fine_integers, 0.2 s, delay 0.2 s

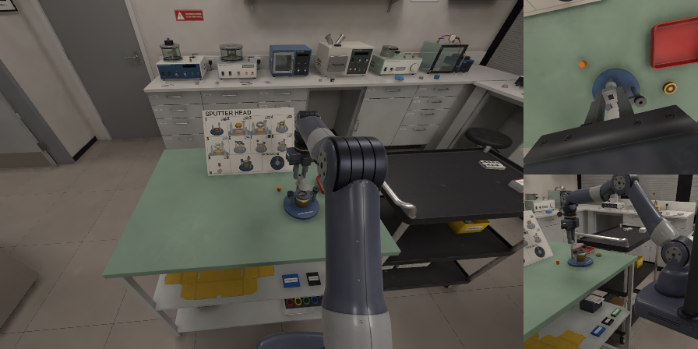R 645 36 125, 0 -1 -100, 25 -97 0, 23. Base. Head 3 40. Camera 27 157 649, 76 3 -65, 4 -100 0
64482,3626,12492,31107,4023,-73,2311,0,0,0,437,7037

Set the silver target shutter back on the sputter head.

64482,3660,11466,31110,4022,-76,1529,1,2,1,434,7036
